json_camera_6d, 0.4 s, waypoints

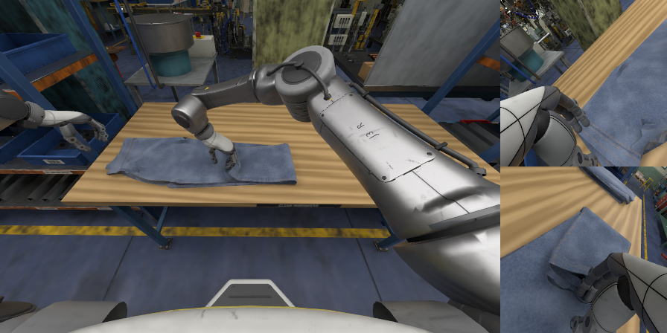R -113 -21 662, -20 65 73, 98 13 15, 30, tips 15 27 134, 25 74 136, 7 74 135, -11 74 132. L -551 -84 591, 0 66 75, -34 70 -62, 41, tips 14 -22 134, 25 -80 135, 7 -79 136, -11 -80 131. Base. Head 0 49. Camera 524, 0 -66 -75
{"right": {"position": [-0.113, -0.021, 0.662], "rotation": [-0.004, -0.749, 0.663, 0.980, 0.128, 0.151], "gripper": 0.030, "thumb": [0.015, 0.027, 0.134], "index": [0.025, 0.074, 0.136], "middle": [0.007, 0.074, 0.135], "ring": [-0.011, 0.074, 0.132]}, "left": {"position": [-0.551, -0.084, 0.591], "rotation": [0.939, 0.258, -0.227, -0.344, 0.705, -0.620], "gripper": 0.041, "thumb": [0.014, -0.022, 0.134], "index": [0.025, -0.080, 0.135], "middle": [0.007, -0.079, 0.136], "ring": [-0.011, -0.080, 0.131]}, "base": [0.000, 0.000, 0.000], "head": [-0.001, 0.849]}

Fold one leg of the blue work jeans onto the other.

{"right": {"position": [-0.144, -0.022, 0.661], "rotation": [-0.004, -0.753, 0.658, 0.967, 0.166, 0.195], "gripper": 0.030, "thumb": [0.015, 0.027, 0.134], "index": [0.025, 0.075, 0.136], "middle": [0.007, 0.074, 0.135], "ring": [-0.011, 0.074, 0.132]}, "left": {"position": [-0.551, -0.084, 0.591], "rotation": [0.939, 0.259, -0.227, -0.344, 0.705, -0.620], "gripper": 0.041, "thumb": [0.014, -0.022, 0.134], "index": [0.025, -0.080, 0.135], "middle": [0.006, -0.080, 0.135], "ring": [-0.011, -0.081, 0.131]}, "base": [0.000, 0.000, 0.000], "head": [-0.002, 0.849]}
